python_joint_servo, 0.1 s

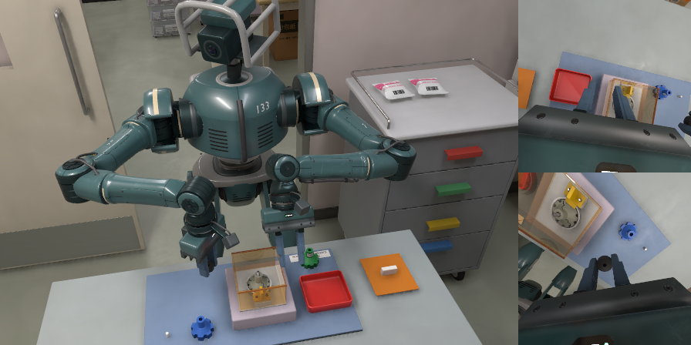R joints 95 34 -85 97 -85 97 9, 468 -130 153, -1 1 -100, 81 -59 -1, 25. L joints 85 26 -77 110 -121 97 79, 495 56 163, 51 0 -86, 0 -100 0, 32. Torso joints 326. Base. Camera 1170 -105 927, -79 11 -60, 17 99 -3
right.servo_j([1.652, 0.599, -1.489, 1.689, -1.480, 1.685, 0.159])
right.gripper.move(0.025)
left.servo_j([1.492, 0.452, -1.349, 1.919, -2.104, 1.686, 1.378])
left.gripper.move(0.032)
torso.move(0.326)
base.move(0.000, 0.000, 0.000)

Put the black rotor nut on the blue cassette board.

right.servo_j([1.649, 0.718, -1.485, 1.730, -1.483, 1.690, 0.240])
right.gripper.move(0.000)
left.servo_j([1.487, 0.305, -1.382, 1.821, -2.153, 1.686, 1.428])
